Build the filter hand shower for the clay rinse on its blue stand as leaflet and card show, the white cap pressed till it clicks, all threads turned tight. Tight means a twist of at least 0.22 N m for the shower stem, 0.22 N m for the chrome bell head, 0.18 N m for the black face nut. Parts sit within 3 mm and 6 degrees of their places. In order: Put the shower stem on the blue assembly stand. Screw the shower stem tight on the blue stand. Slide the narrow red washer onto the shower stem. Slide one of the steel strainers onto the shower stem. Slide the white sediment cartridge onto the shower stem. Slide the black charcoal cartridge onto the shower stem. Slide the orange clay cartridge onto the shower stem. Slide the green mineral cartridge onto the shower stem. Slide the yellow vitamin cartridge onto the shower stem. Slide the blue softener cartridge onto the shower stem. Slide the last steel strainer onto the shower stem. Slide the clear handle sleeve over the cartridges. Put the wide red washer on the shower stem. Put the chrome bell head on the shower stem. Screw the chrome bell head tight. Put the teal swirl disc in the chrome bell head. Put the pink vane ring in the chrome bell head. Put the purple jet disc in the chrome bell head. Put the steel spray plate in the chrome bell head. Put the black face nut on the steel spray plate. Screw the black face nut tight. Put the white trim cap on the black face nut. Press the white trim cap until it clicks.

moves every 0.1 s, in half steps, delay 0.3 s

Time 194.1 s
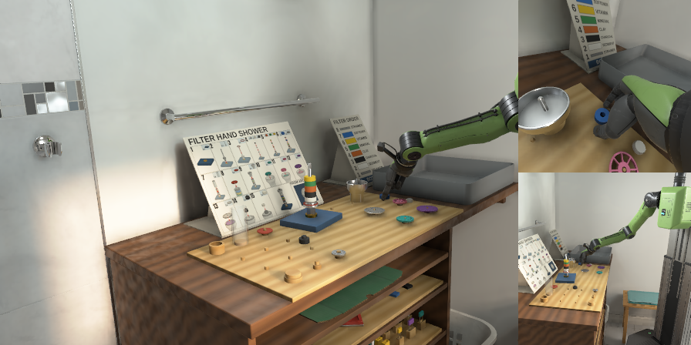C512 R595598610465593513536500593026t515518624i515575626m506543574r490540566e668531551

Ri500493500
Rt499504500i500493500
Rt499501500i500497499
Rt500505499i501493498
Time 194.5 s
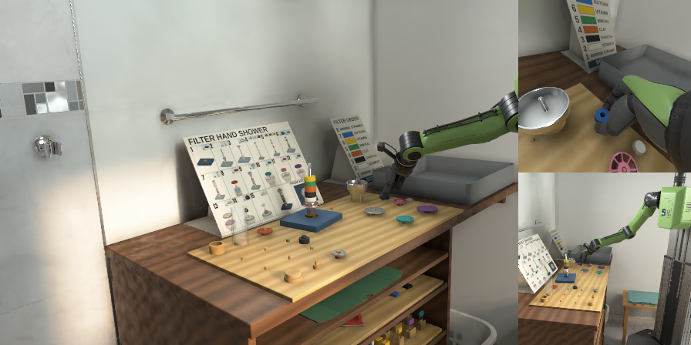C512 R595598610465593513536500593018t516524624i515569626m506543574r490540566e668531551

Rt501511497i502488496m500500497r500500497
hold
Rt501507499i501494499m500500497r500500497
R500494500500504500500i500494499m500500497r500500497
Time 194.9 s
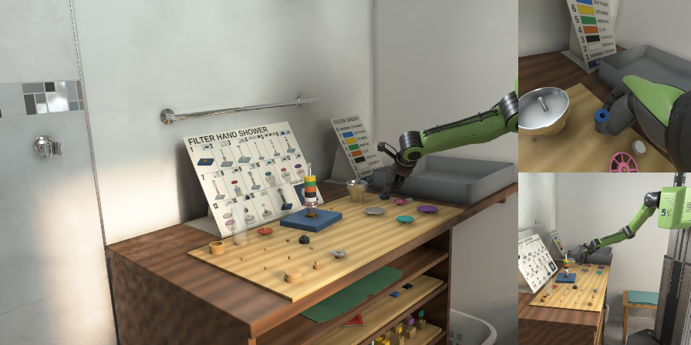C512 R595598610465593513536500593016t515524625i515567626m506543574r490540566e668531551

R498482499500510500500m500500497
R492462494500518500500m500500497r500500497
R483442485500524500500
R465426472500518500500t501507498i501492498m500500497r500501498
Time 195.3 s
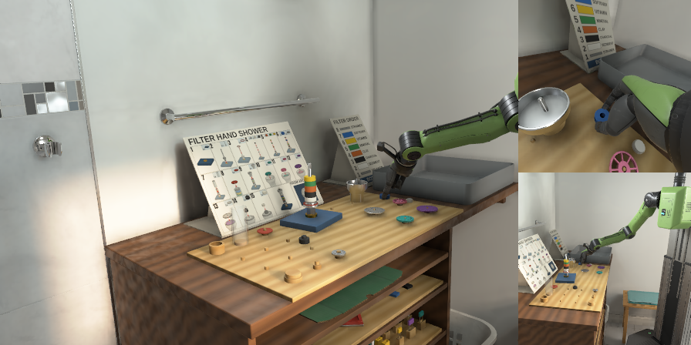C512 R595598609465593514537500593015t515525624i515567626m506544570r490541562e668532551

R446416456500502500500t501509498i502491498m500500497r500501498
R432418444500484500500t501510497i502489497m500500497r500501498
R425424439500468500500t501511497i502488497m500501498r500501498
R418432435500460500500t501513497i502487496m500501498
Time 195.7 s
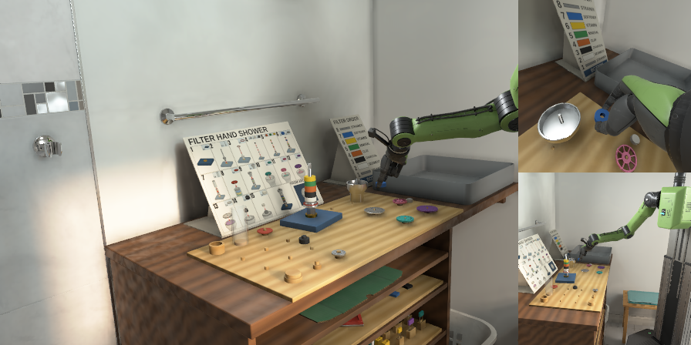C512 R590585605467593519549500587015t516525624i515566626m507544567r490541559e665531552

R414440431500456500500t501508499i501491498r500501498
R410446429500456500500t500506499i500494498r500501500
R410450429500456500500i500494499m500500501
R409452426500456500500r500500501
